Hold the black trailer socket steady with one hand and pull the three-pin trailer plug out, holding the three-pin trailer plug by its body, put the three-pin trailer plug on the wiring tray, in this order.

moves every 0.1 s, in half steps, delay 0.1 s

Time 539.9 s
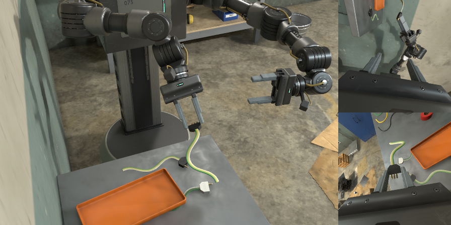C539 R512664432527569433404527489034e434610491 L560663474402498483502400503070e594645551

R440508454509546496500
R441508458510546497500
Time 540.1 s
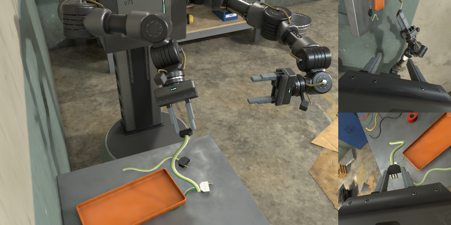C539 R507664428520571432404528501034e435610491 L560663474402498483502400503070e594645551

R441510456508546500500
R441512456509546502500
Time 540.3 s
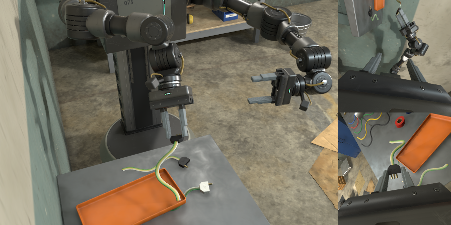C539 R499665422507573432407529522034e440612492 L560663474402498483502400503070e594645551

R441516456507546504500
R451516463505540505500
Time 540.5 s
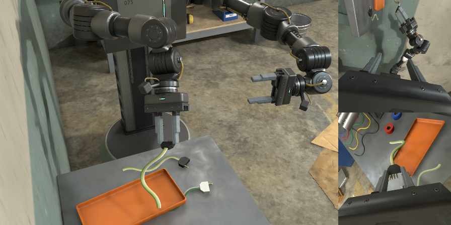C539 R495666419499575434410528533034e443613493 L560663474402498483502400503070e594645551

R469514477503526505500
R482506488501514504500
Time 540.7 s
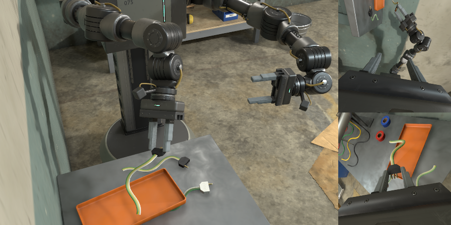C539 R489669414487577437417526549034e455617498 L560663474402498483502400503070e594645551

R489510490501508502500e541518522
R491516488500508500500e542518524
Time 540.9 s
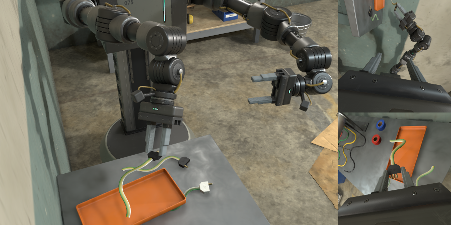C539 R487670413483577438419524553034e459619500 L560663474402498483502400503070e594645551

R491510488500510500500e539524523
R490498492502508501500e529520517
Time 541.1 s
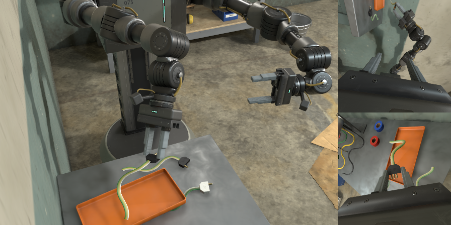C539 R486671412482577439420524555034e463622502 L560663474402498483502400503070e594645551

Re515510510
R496494499501502502500
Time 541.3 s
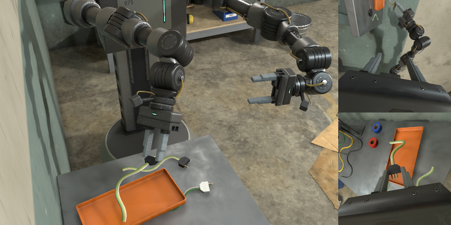C539 R486671411480578440421524557034e464623503 L560663474402498483502400503070e594645551

R498500501
hold
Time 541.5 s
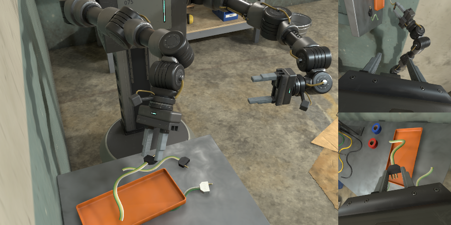C539 R485671411479578441422523558034e466623504 L560663474402498483502400503070e594645551

hold
hold
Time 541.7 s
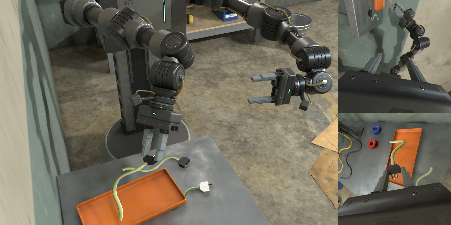C539 R485671411479578441422523558034e466623504 L560663474402498483502400503070e594645551

hold
hold
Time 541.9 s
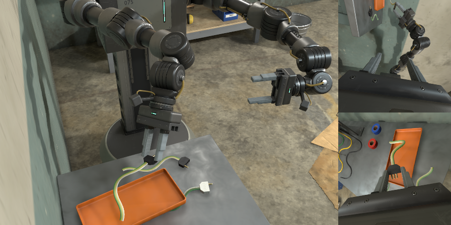C539 R485671411479578441422523558034e466623504 L560663474402498483502400503070e594645551

hold
R498500494495500497500
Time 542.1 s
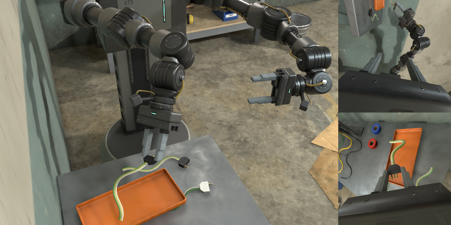C539 R485671411479578441422523558034e466623504 L560663474402498483502400503070e594645551

R494500491491500496500e465480478
R489500489488500495500e445472465
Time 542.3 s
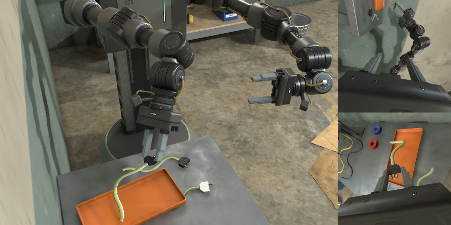C539 R485671410480576439422525557034e465623503 L560663474402498483502400503070e594645551

R491494488486500495500
R494492487484500496500
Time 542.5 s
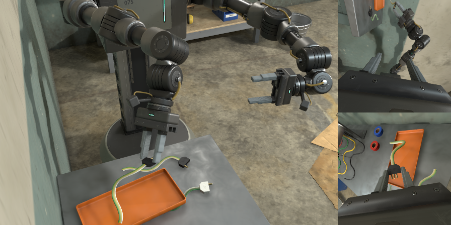C539 R484671409481573435423529556034e456619498 L560663474402498483502400503070e594645551

R497494490488500495500
hold
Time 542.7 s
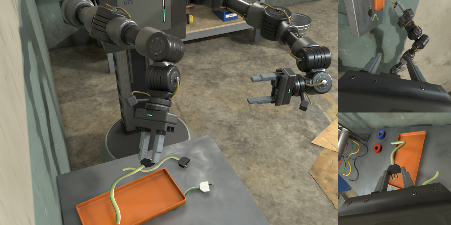C539 R483670408482571431423533555034e452617496 L560663474402498483502400503070e594645551

R499500498498500499500
R500500500
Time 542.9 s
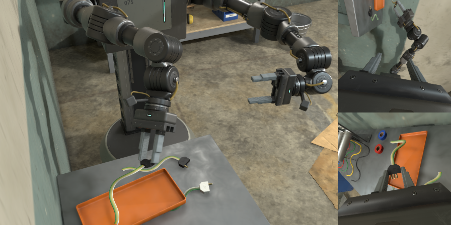C539 R483670408482570431423534554034e451617496 L560663474402498483502400503070e594645551

hold
hold
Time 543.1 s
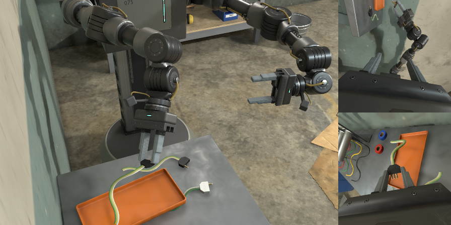C539 R483670407482570431423534554034e451617496 L560663474402498483502400503070e594645551

Re495510495
Re492518492
Re489524489
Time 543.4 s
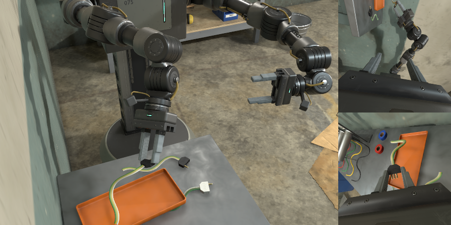C539 R484670408482570431423534554034e451617495 L560663474402498483502400503070e594645551

Re489524489
Re487522489
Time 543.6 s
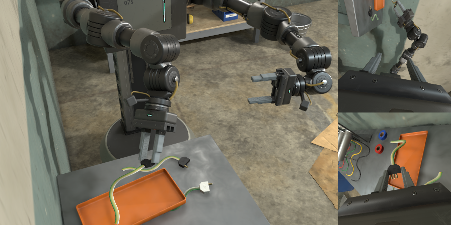C539 R483670408482570431423534554034e450620494 L560663474402498483502400503070e594645551

Re485524490
Re484526488
